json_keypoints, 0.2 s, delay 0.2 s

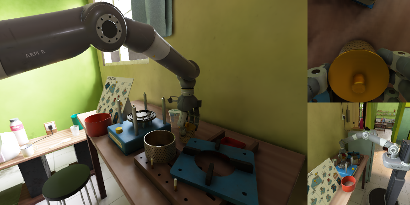R 787 -112 68, 0 0 -100, 99 17 0, 71, tips 0 -50 175, 30 35 178, 0 45 178, -30 32 178. Base. Camera 233 -449 400, 67 69 -28, 70 -71 -7
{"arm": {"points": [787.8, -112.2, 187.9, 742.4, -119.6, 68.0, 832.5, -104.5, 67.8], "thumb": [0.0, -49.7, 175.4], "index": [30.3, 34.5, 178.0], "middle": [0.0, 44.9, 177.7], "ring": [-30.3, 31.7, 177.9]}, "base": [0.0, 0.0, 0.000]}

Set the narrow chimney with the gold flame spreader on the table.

{"arm": {"points": [787.4, -111.8, 187.6, 743.1, -119.1, 67.6, 831.3, -104.2, 67.5], "thumb": [0.0, -52.7, 179.5], "index": [30.3, 50.1, 181.0], "middle": [0.0, 52.4, 180.8], "ring": [-30.3, 53.7, 180.4]}, "base": [0.1, 0.0, 0.000]}
